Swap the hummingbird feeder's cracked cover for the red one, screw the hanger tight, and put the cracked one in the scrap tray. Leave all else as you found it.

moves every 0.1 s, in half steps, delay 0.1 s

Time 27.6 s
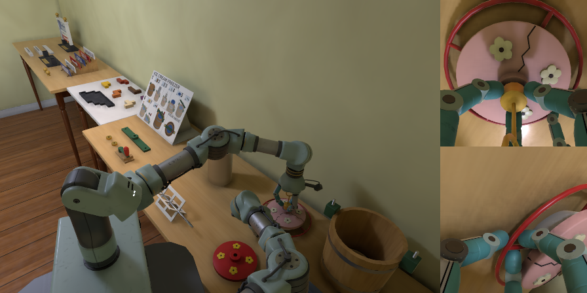C534 R551712435545582536564443551013t500485647i513507647m487507647e540650347 L569698450500600500511500401027t500521646i518489646m481490646e499632452

L498498499500648500500t500501500
L498498499500658500500i501499500
L498498499502660500500t500501500i502499500m499499500
L498496499500662500500
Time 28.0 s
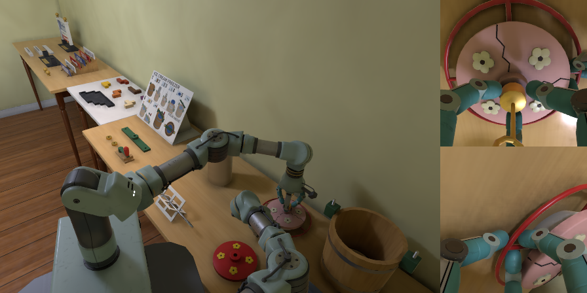C534 R551712435545582536564443551013t500485647i513507647m487507647e540650347 L569698449500600500452500412030t500523646i519488646m480489646e498635453

L498496499500662500500t500502501m499499501
Rt500498500 L498496499500664500500
L498498499500664500500i501500501
L497496497500664500500i501500500e505528495
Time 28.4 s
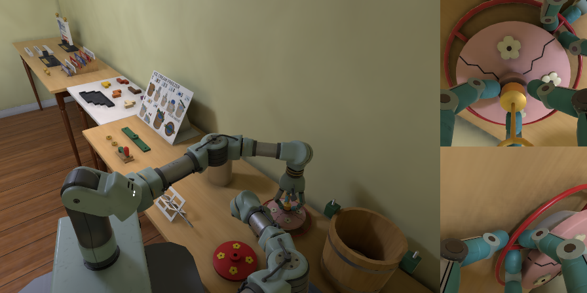C534 R551712435545582536564443551013t500485647i513507647m487507647e540650347 L569698450500600500403500476033t500525646i521488646m479488647e499640454

L497496497500662500500i501500500m500499500
L497496497500662500500
Rt500499501 L497496497500662500500
L497498497500662500500
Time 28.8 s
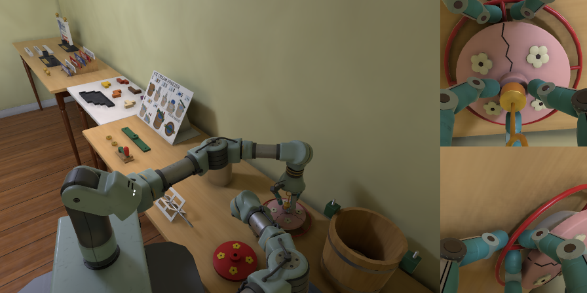C534 R551712435545582536564443551014t500485646i513507647m487507647e540650347 L569697450500600500416500555034t500525647i522487646m479487647e499644454

L499496496500662498500
L500498498500662498500
Rt500499501 L498496499500664498500
L498498499502664500500
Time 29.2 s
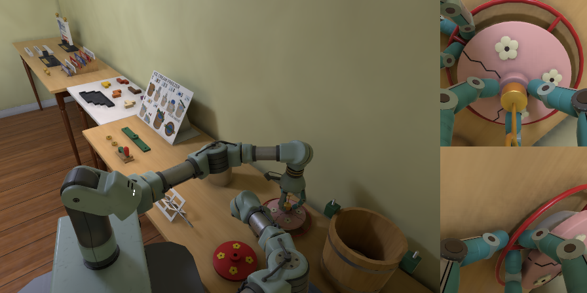C534 R551712435545582536564443551013t500485646i513507647m487507647e540650347 L569697450500600500483500599034t500525647i522487646m478487647e499648454

L497496497502664500500
L497496497502662500500
L497496497500662500500
L497496497500662500500
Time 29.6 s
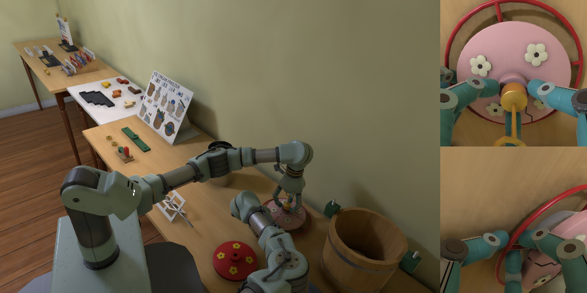C534 R551712435545582536564443551013t500486647i513507647m487507647e540650347 L569697450500600500561500579034t500525647i522487646m478487647e500653453

L498496499500662500500
L497496497500662500500
L498498499500662500500t500496500i497502500m504503500
L498496499500664500500t500495500i496502500
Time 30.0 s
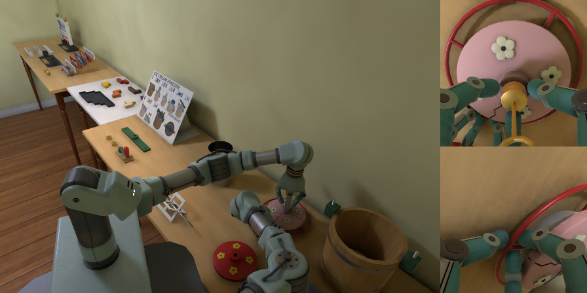C534 R551712435545582536564443551013t500486647i513507647m487507647e540650347 L569697450500600500600500510034t500525647i522487646m478487647e501656451

L497498497500656500500m504503500
L497496497500618500500t500497499i497501499m503502498
Lt500494497i493504497m508504496
Lt500492497i491505496m510506495
